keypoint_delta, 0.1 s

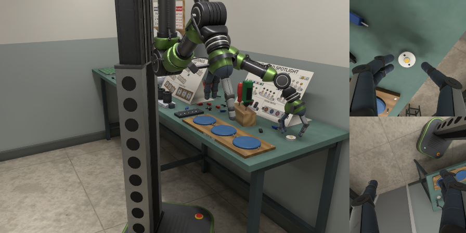R 123 252 793, 7 99 12, -27 -10 96, 126, tips 0 -75 146, 12 74 147, -12 74 147. L 527 540 1266, 0 100 0, 76 0 -65, 57, tips 0 38 146, 12 -37 147, -12 -37 147. Base. Camera 1380, -1 34 94, 100 2 0

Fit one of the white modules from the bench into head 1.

R500500500t500500500i500500500m500500500 L499523501498499501505500495t500500500i500500500m500500500 B500500500
